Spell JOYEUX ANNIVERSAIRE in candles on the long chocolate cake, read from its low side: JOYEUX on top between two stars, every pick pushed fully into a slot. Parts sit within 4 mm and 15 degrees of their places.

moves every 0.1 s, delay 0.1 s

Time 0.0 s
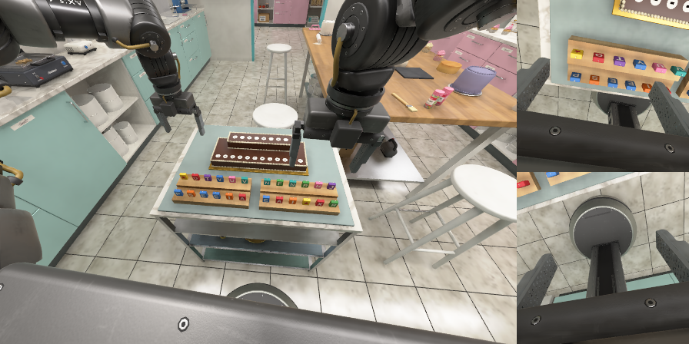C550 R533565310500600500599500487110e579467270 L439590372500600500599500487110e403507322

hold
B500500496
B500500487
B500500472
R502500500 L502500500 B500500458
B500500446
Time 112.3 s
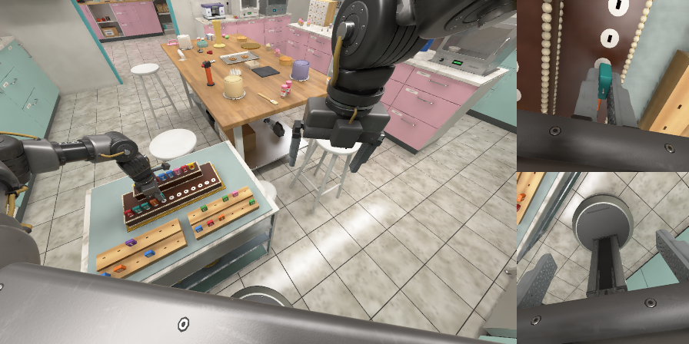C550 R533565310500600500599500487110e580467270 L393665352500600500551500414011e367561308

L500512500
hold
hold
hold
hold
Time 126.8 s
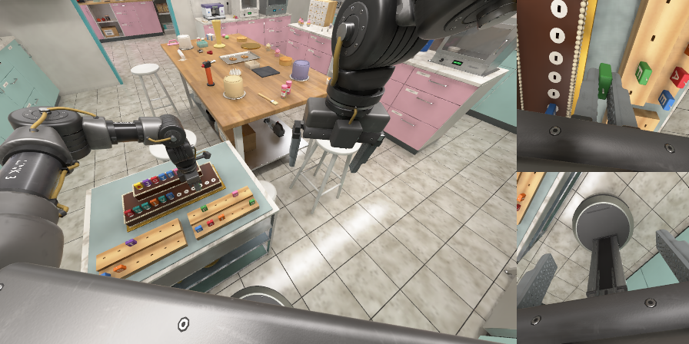C550 R533565310500600500599500487110e580467270 L436653357501600500550500414011e388558326

L445498506
L453502505
L464505504
L480504503
L492502502
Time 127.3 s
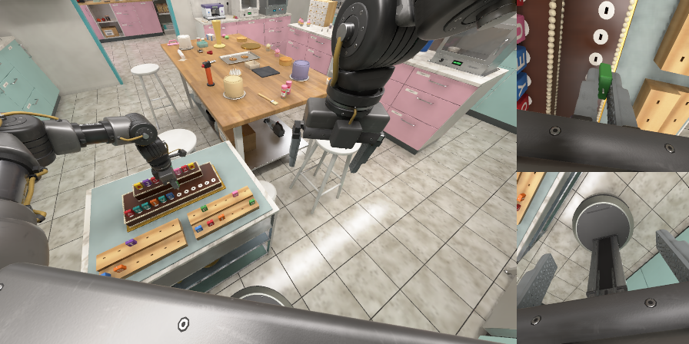C550 R533565310500600500599500487110e580467270 L409654360501600500550500414011e376556318

hold
hold
hold
hold
L500510500
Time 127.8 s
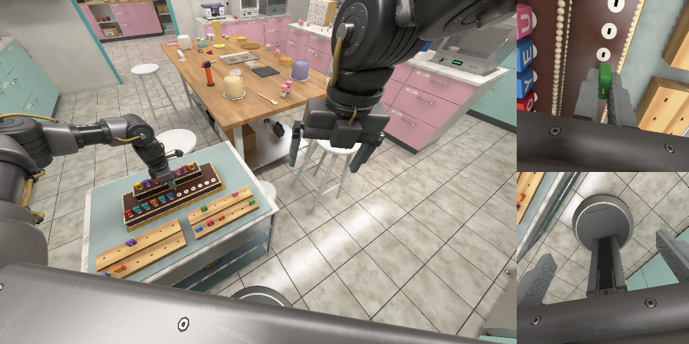C550 R533565310500600500599500487110e579467270 L407654361500600500551500414011e375557317

L501520500
L501525499
L501520500
L500517500
L500515499
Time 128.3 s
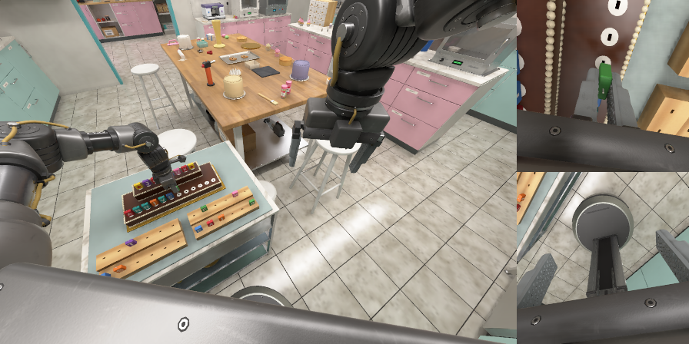C550 R533565310500600500599500487110e579467270 L407663361500600500551500414011e377561318

L500516499
L500516500
L500512500
hold
hold
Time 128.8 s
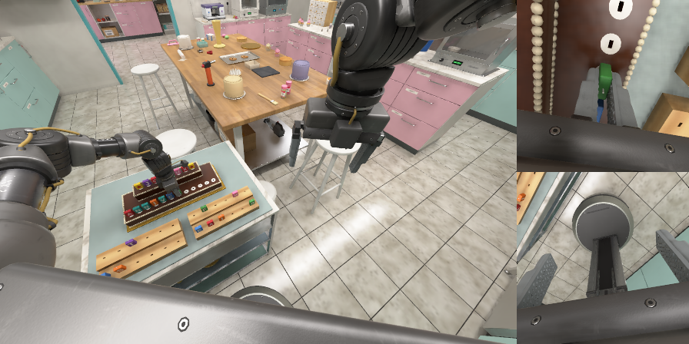C550 R533565310500600500599500487110e579467270 L407669361500600500551500414011e379566319

hold
L500501499500500500518
hold
hold
hold
L500492500
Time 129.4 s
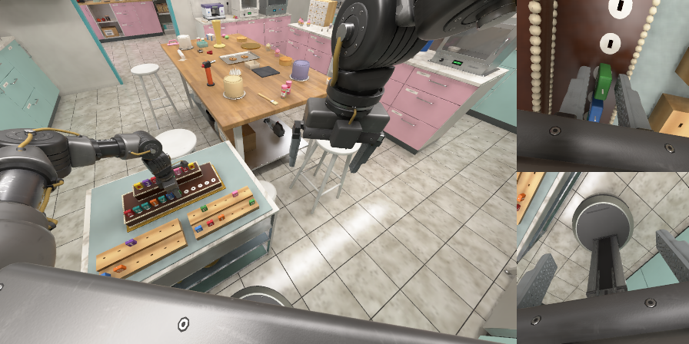C550 R533565310500600500599500487110e579467270 L407670361500600500551500414029e379566318

L500479500
L498467497e491479497
L497460491
L492463479
L487471465
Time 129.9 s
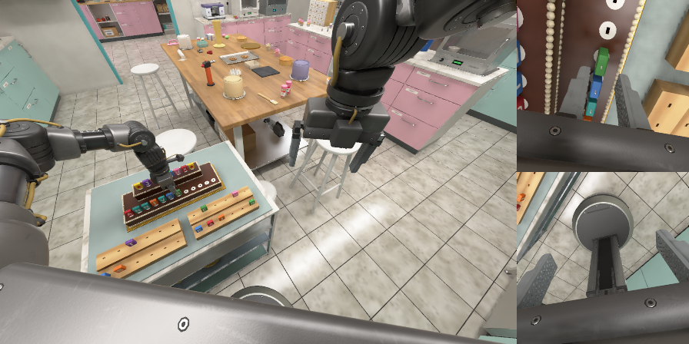C550 R533565310500600500599500487110e579467269 L407659359500600501550500414029e375559317

L481484454
L479495448499500500500
L479502447
L480505447e472500460
L480506447e474498459
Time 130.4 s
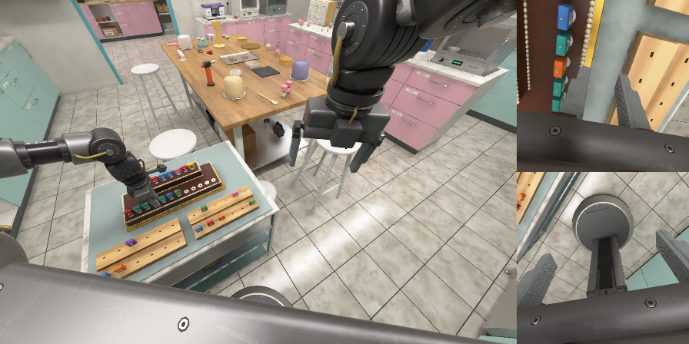C550 R533565310500600500599500487110e580467270 L398652337500600500551500414029e360556301

L480506447
L479507447
L479506447
L479506446
L479506447
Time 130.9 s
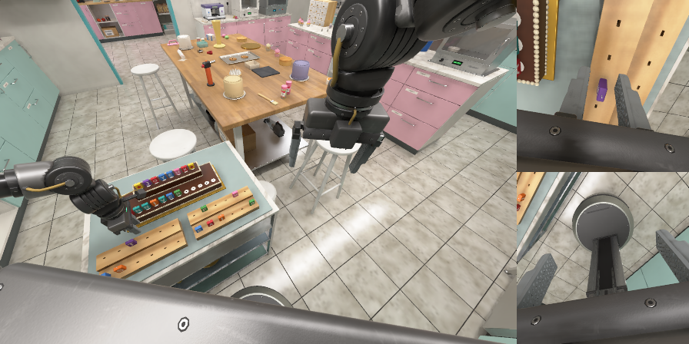C550 R533565310500600500599500487110e580467270 L388655312500600500550500414029e349556280

L479507447
L479509447
L482513453
L486517464
L491516478e499500483
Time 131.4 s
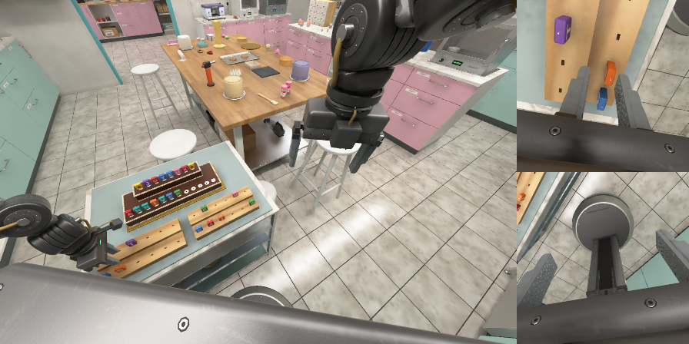C550 R533565310500600500599500487110e579467270 L379660288500600500551500414029e343554256

L496509491
L499503498
hold
hold
L501513499
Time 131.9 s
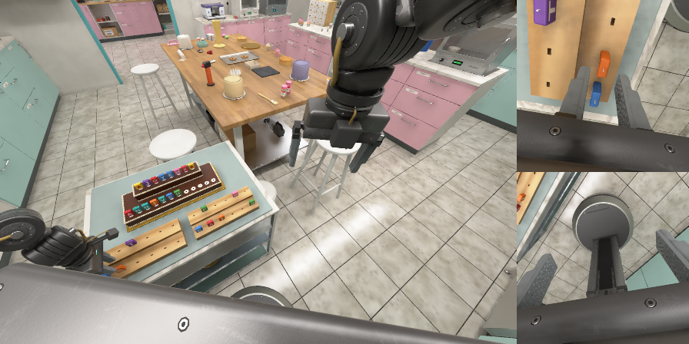C550 R533565310500600500599500487110e580467270 L377663284500600500551500414029e342554251

L500526499
L500532500
L500526501
L500515500
L500506499501500500500
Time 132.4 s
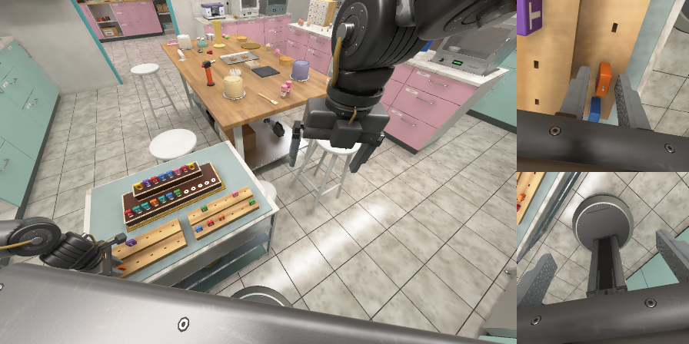C550 R533565310500600500599500487110e580467269 L377673284500600500550500414029e343556259

hold
hold
hold
L500500501500500500471
hold
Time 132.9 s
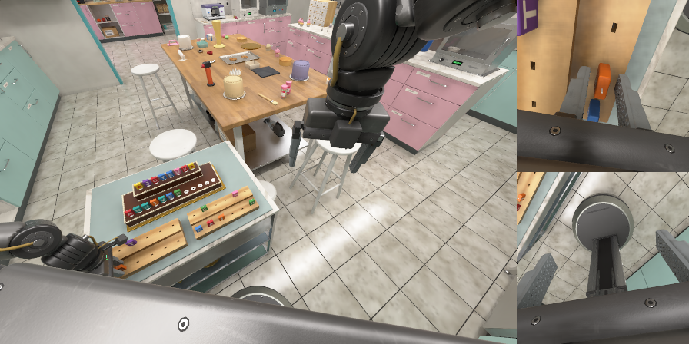C550 R533565310500600500599500487110e579467270 L377675284500600500550500414029e343557261

hold
L501499499
hold
hold
L500495500
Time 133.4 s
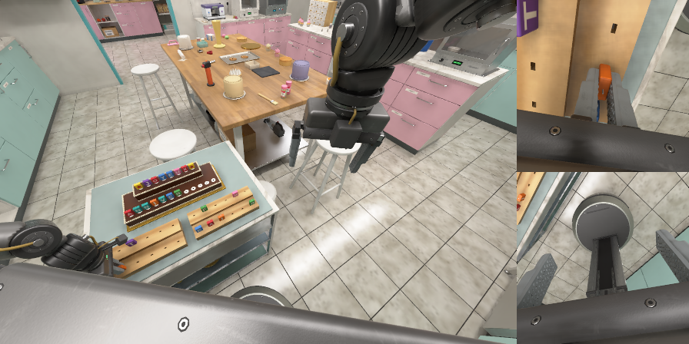C550 R533565310500600500599500487110e579467270 L377675284500600500550500414011e343557260

L500486500
L500476500
L500469500e496488481
L504469507e499491489
L510471519
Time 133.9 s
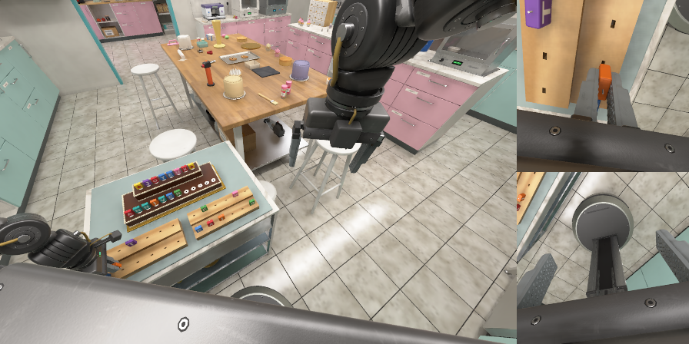C550 R533565310500600500599500487110e580467270 L377666284500600501550500414011e343554254

L517478536
L521486546
L524492552
L524495552
L525495552
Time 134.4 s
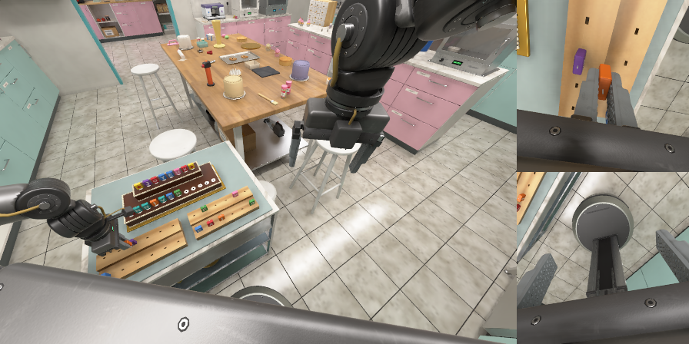C550 R533565310500600500599500487110e579467270 L385658302500600500550500414011e345556266

L525495552
L525495552
L525495553e524502549
L524495552
L524495552
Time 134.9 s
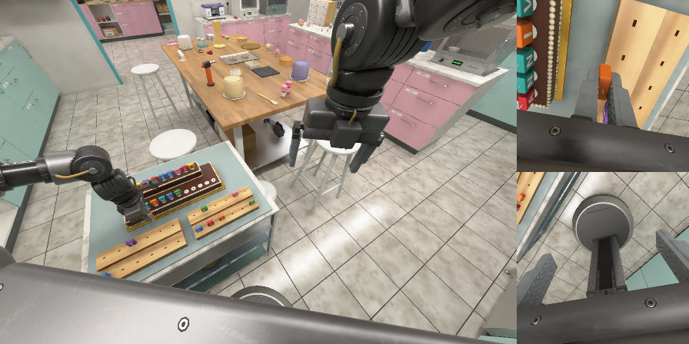C550 R533565310500600500599500487110e579466270 L397655327500600500550500414011e354559290

L525495551
L525495551
L525496552
L524496553e537498538
L523499548
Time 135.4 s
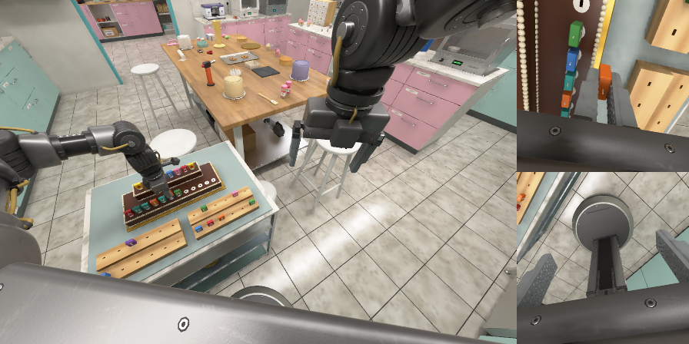C550 R533565310500600500599500487110e579467270 L409653351500600500550500414011e368560310

L519502540
L513505526
L506503513
hold
hold
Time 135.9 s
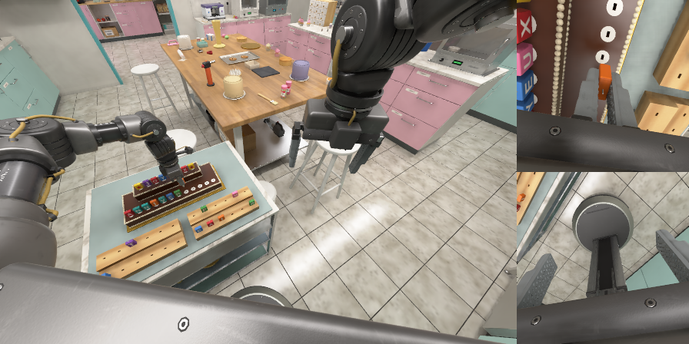C550 R533566310500600500599500487110e579467270 L415654365500600500550500414011e381561321

hold
L499511499
L498521499499500500500
L498525499
L499520500
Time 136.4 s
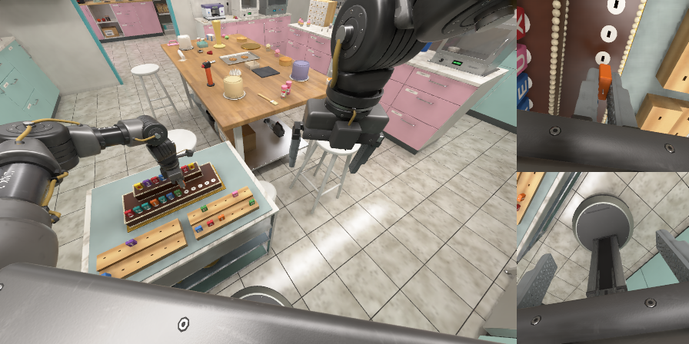C550 R533566310500600500599500487110e579467270 L415659365500600500550500414011e382563322

L500516499
L500515499
L500516499
L500517500
L499513500
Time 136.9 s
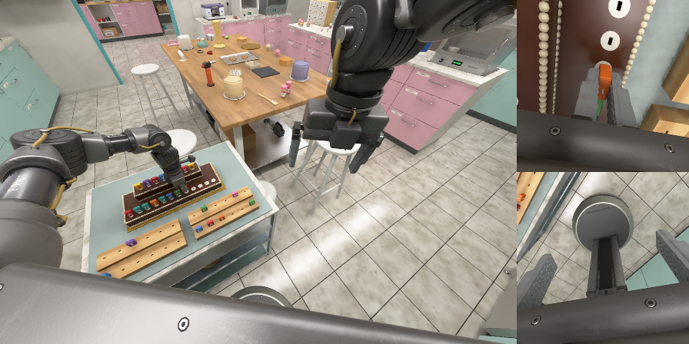C550 R533566310500600500599500487110e579467270 L415668365500600500550500414011e384568322

hold
hold
hold
hold
L500501499500500500518
hold
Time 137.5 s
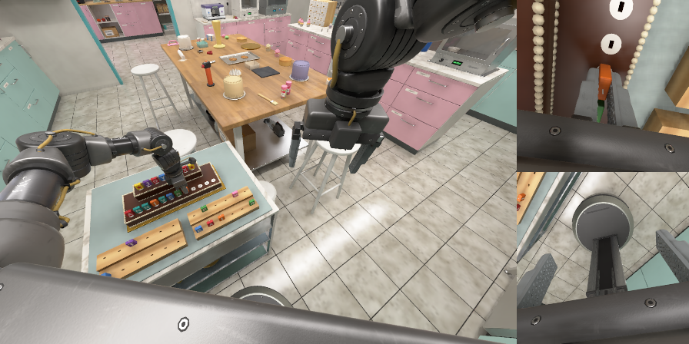C550 R533566310500600500599500487110e579467270 L414670365500600500550500414011e384570322

hold
hold
hold
hold
L500492500
L500480500
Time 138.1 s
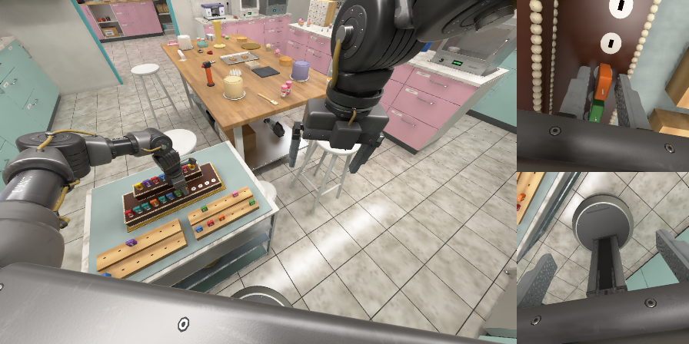C550 R533566310500600500599500487110e579467270 L415670365500600500550500414029e384570322

L506472494e493481500
L518474481e493484499
L531482467
L539491458
L543498454
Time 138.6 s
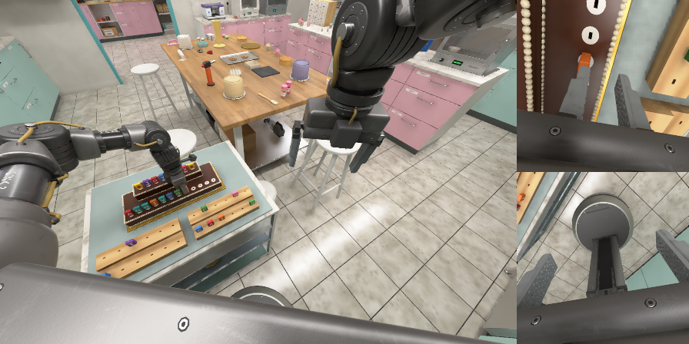C550 R533565310500600500599500487110e580467270 L420660359500600500550500414029e381564321

L544502453
L544504453e519508511
L544505453e526503516
L540506458e529502517
L533508465e527509513
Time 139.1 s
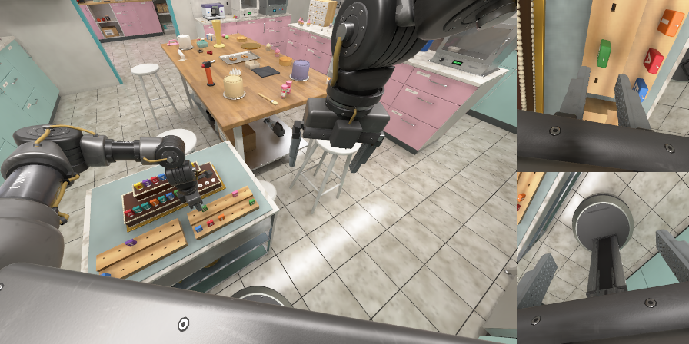C550 R533565310500600500599500487110e580467270 L441660337500600500550500414029e387567324

L522509475e520511508
L511506487e512507504
L502502496500500500500e504502501
hold
hold
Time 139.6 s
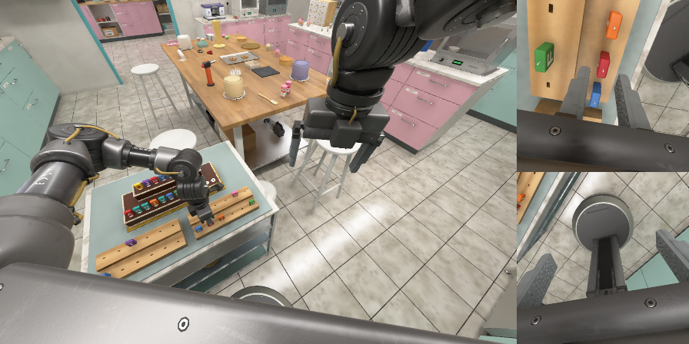C550 R533565310500600500599500487110e579466270 L450663327500600500551500414029e395569328

L500513500
L500526499
L499532498
L500526500
L500515500
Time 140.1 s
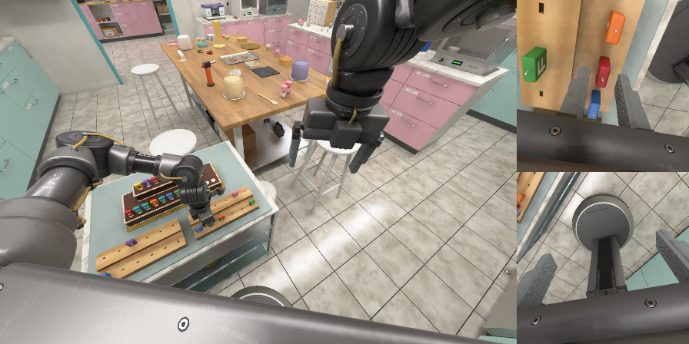C550 R533565310500600500599500487110e579467270 L450671326500600500550500414029e395575327

L500506500
hold
L500500500500500500500
hold
L500500500500500500471
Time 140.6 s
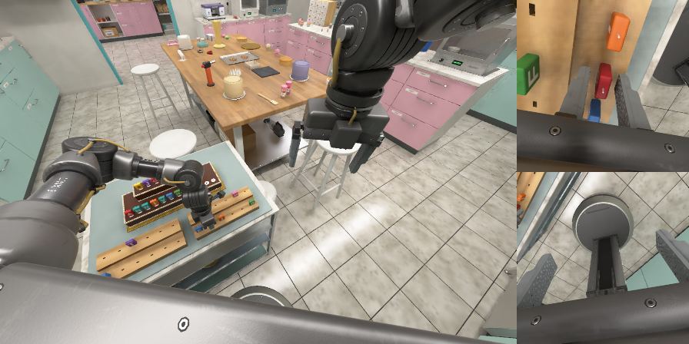C550 R533565310500600500599500487110e579467270 L450675327500600500550500414029e396578327

hold
hold
hold
hold
hold
L500495500
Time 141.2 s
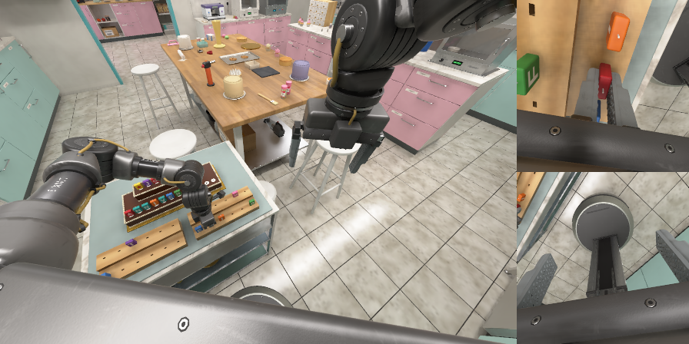C550 R533565310500600500599500487110e579467270 L450675326500600500550500414011e396578326

L500486500
L500476500
L500469500
L497466505e495475504
L491466514e494466504
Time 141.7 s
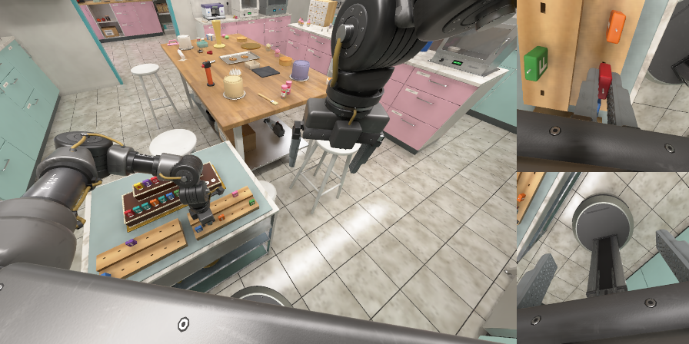C550 R533565310500600500599500487110e579467270 L450668327500600500550500414011e395573327

L484471525e489464501
L477479535e484470496
L473486541e483480493
L471491544e486487493
L470493545e490489495
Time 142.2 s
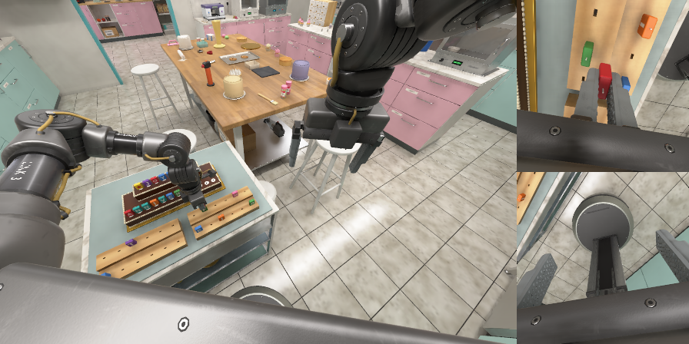C550 R533565310500600500599500487110e579467270 L442655339500600500550500414011e389559327

L471494545
L471495545
L471496545
L473499541
L478504533
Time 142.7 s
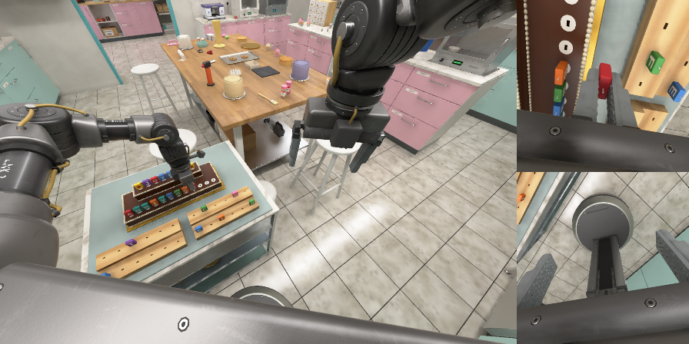C550 R533565310500600500599500487110e579467270 L428652360500600500550499414011e386556326

L485506522
L493505511
hold
hold
hold
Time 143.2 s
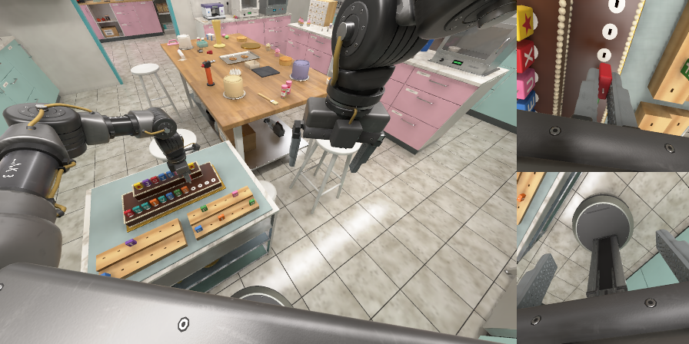C550 R533565310500600500599500487110e580467269 L422654370500600500550500414011e389557327

hold
hold
L500511499
L500520499
L500525498
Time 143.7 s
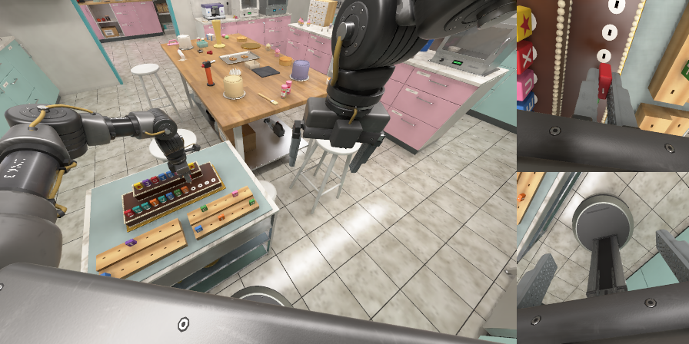C550 R533565310500600500599500487110e579467270 L422655370500600500550500414011e389557327

L500520500
L500517500
L500515500
L500516499
L500517499
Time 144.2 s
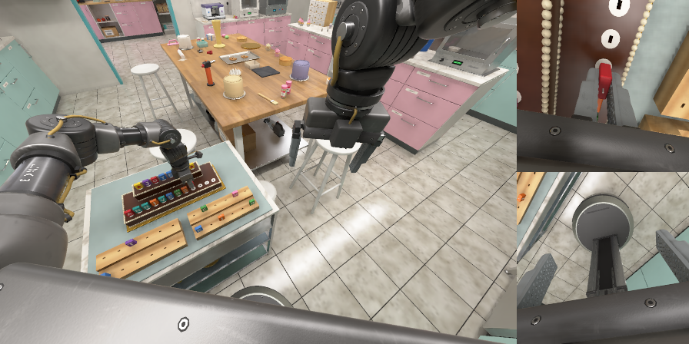C550 R533565310500600500599500487110e579467270 L422665369500600500550500414011e391563327

L500512500
hold
hold
L500501500500500500518
hold
hold
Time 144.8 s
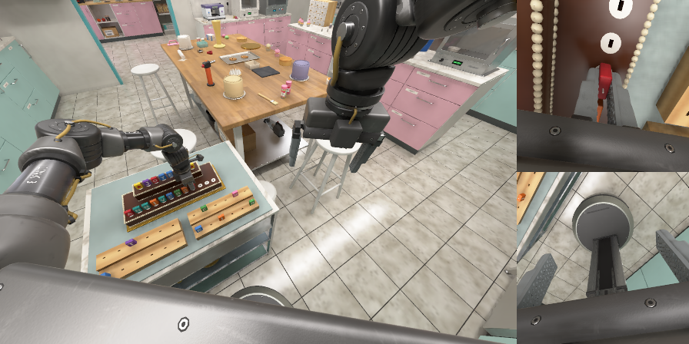C550 R533565310500600500599500487110e579467270 L422669369500600500550500414011e392566328

hold
L500497500
L500486500e497488500
L502475498
L511472490
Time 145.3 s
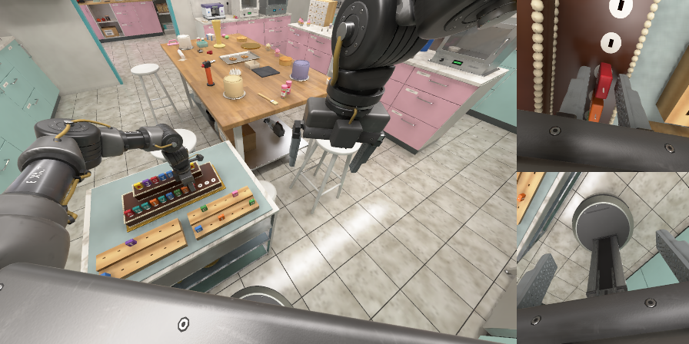C550 R533565310500600500599500487110e579467270 L422668369500600500550500414029e392565327

L521478480
L531487472
L536495467
L538500464
L540502463e512504506
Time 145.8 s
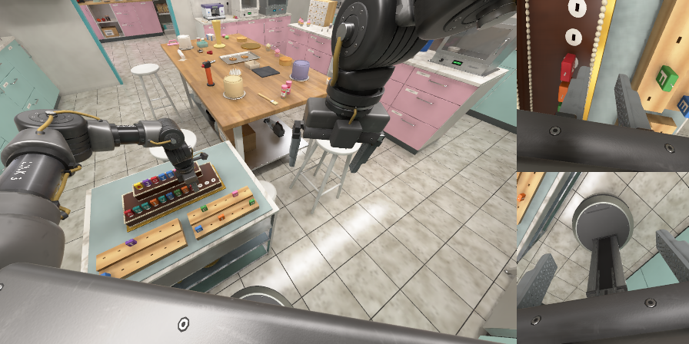C550 R533565310500600500599500487110e579467270 L432659360500600500550500414029e390560327

L540503464e516504508
L539503464
L539504463
L538504464
L532507470
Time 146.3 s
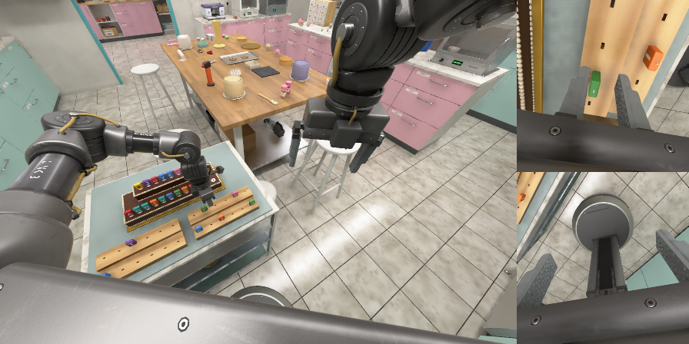C550 R533565310500600500599500487110e579467270 L451660343500600500550500414029e398564331

L525508477
L514507486
hold
L501501499
hold
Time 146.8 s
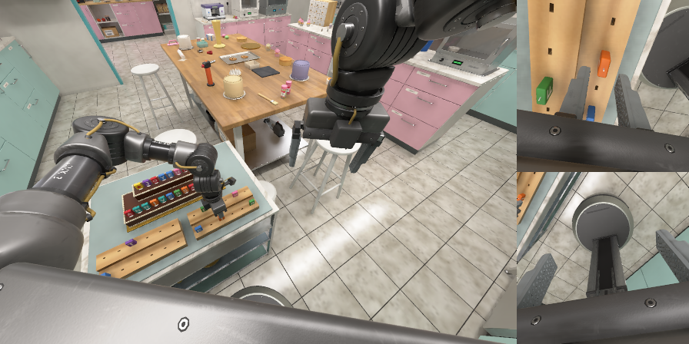C550 R533565310500600500599500487110e579467270 L461663333500600500550500414029e406568333

hold
hold
L500513500
L500526500
L499532499e505520497
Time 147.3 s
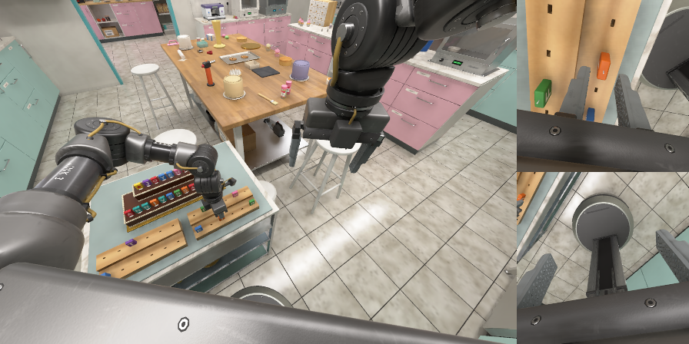C550 R533565310500600500599500487110e579467270 L461664333500600500550500414029e406569333

L500526500e505514498
L500515500e501509498
Le501504499
hold
hold
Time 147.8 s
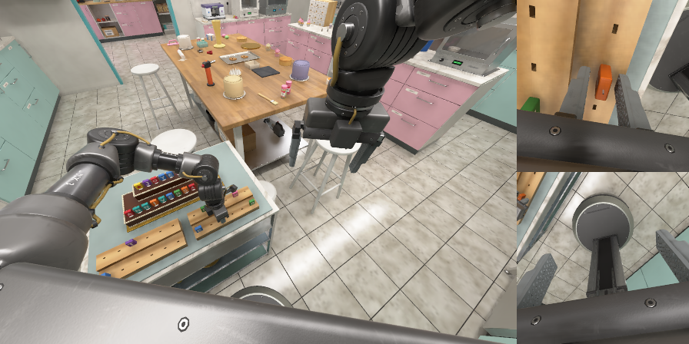C550 R533565310500600500599500487110e579467270 L461675333500600500550500414029e408576332

L500500500
L500500500500500500471
hold
hold
hold
hold
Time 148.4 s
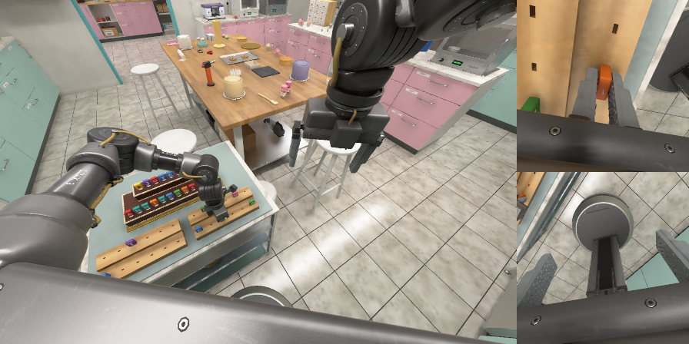C550 R533565310500600500599500487110e579467270 L461675333500600500550500414011e408575332

L500500500
L500495500
L500486500
L500476500
L500470500
L495468507
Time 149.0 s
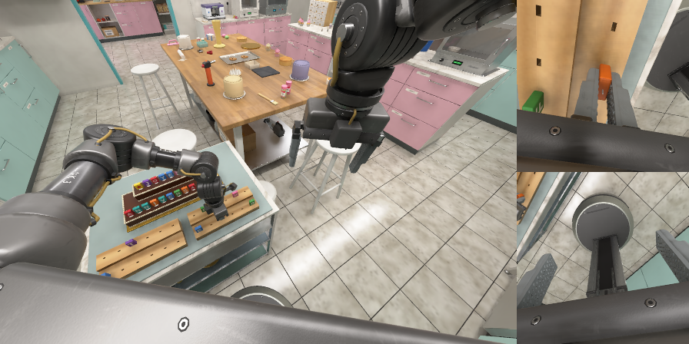C550 R533565310500600500599500487110e579467270 L461672333500600500550500414011e407573333

L485469519
L474475533
L466482543
L462487549e479483493
L461490551e485485495
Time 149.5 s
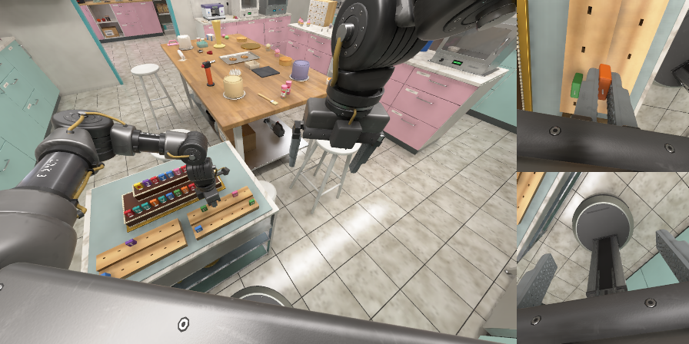C550 R533565310500600500599500487110e579467270 L453657344500600500550500414011e399563332

L462491551e489488496
L462492550e495491499
L465495546e499493499
L470499539
L480503527
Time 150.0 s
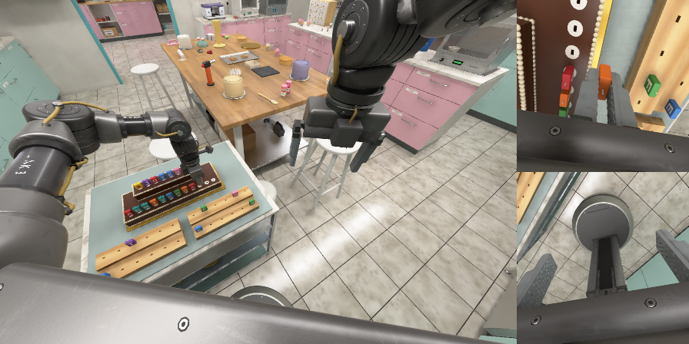C550 R533565310500600500599500487110e579466269 L435653367500600499550499414011e395557330

L490503513
hold
hold
hold
hold
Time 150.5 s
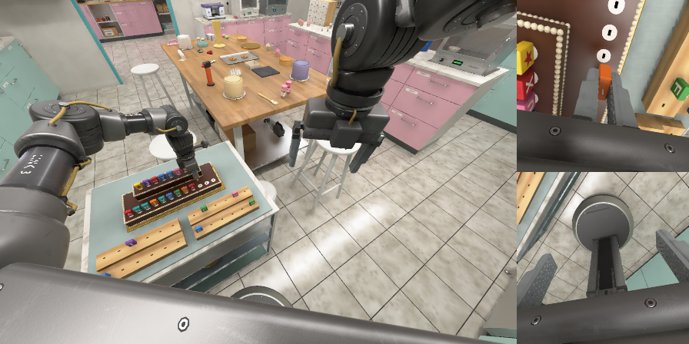C550 R533565310500600500599500487110e579467270 L429654374500600500550500414011e396557331

hold
L500511500
L500520499
L501524498
L501520500
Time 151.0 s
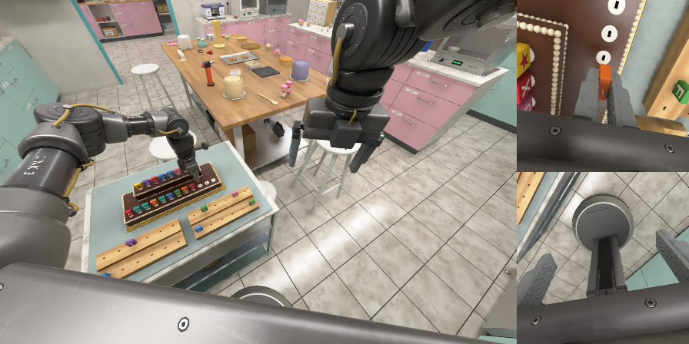C550 R533565310500600500599500487110e579467270 L429658374500600500550500414011e397560331

L501517500
L500515500
L500516499
L500516500
L500512500500499499500
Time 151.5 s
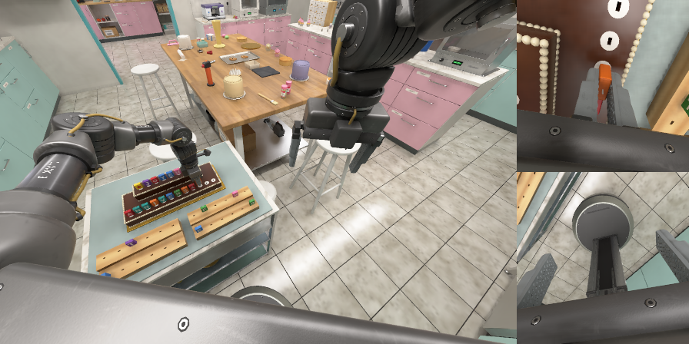C550 R533565310500600500599500487110e579467270 L430666374500600500550500414011e399565331

hold
hold
hold
L500500500500500500518
hold
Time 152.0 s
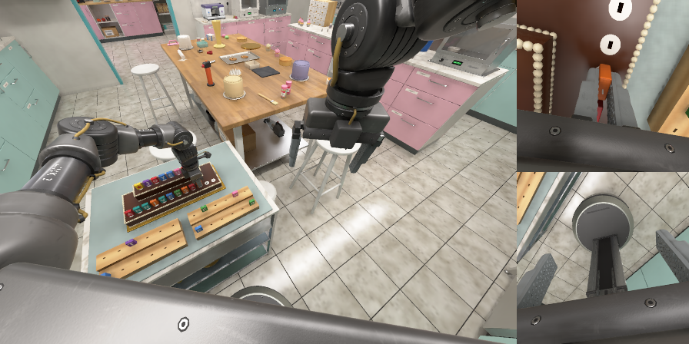C550 R533565310500600500599500487110e579467270 L430669374501600500551499414011e400567331

hold
hold
hold
hold
L500498500
L500487500
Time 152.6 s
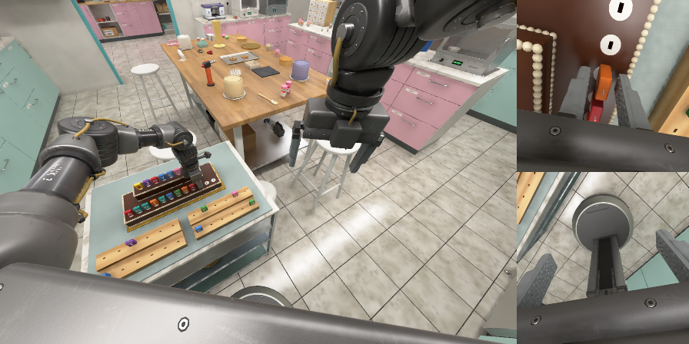C550 R533565310500600500599500487110e579467270 L430669374501600500551499414029e400567331

L503475499
L514471495e498479502
L529478489
L543487485
L550495483
